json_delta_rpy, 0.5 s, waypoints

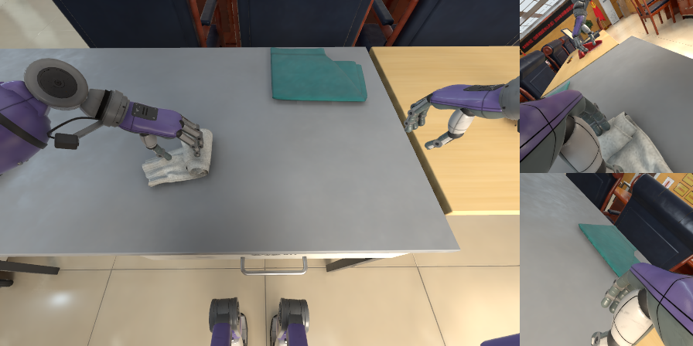R 467 -342 852, 0 -1 -100, 91 41 -1, 37, tips 15 21 124, 21 72 125, 4 73 125, -12 72 121. L 457 180 800, 2 -12 -99, -14 98 -12, 53, tips 15 -13 124, 21 -81 126, 4 -80 125, -12 -81 122. Base. Head 0 60. Camera 180 0 1191, 50 0 -87, 0 -100 0

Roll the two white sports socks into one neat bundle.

{"right": {"position": {"x": 0.6, "y": 0.5, "z": 0.4}, "rotation": {"roll": 0.1, "pitch": -0.2, "yaw": 0.8}, "thumb": {"thumb_x": -0.2, "thumb_y": -0.6, "thumb_z": 0.0}, "index": {"index_x": 0.0, "index_y": 0.5, "index_z": -0.1}, "middle": {"middle_x": 0.0, "middle_y": 0.1, "middle_z": -0.4}}, "left": {"position": {"x": 0.0, "y": 8.0, "z": 4.0}, "rotation": {"roll": 11.8, "pitch": 1.8, "yaw": 0.1}, "thumb": {"thumb_x": -0.1, "thumb_y": -0.7, "thumb_z": 0.1}, "index": {"index_x": 0.0, "index_y": 0.3, "index_z": 0.1}, "middle": {"middle_x": -0.1, "middle_y": 0.2, "middle_z": 0.5}, "ring": {"ring_x": -0.5, "ring_y": 0.4, "ring_z": -0.4}}, "base": {"forward": 0.2, "left": -0.2, "turn_left": 0.0}, "head": {"pan": 0.0, "tilt": -0.1}}
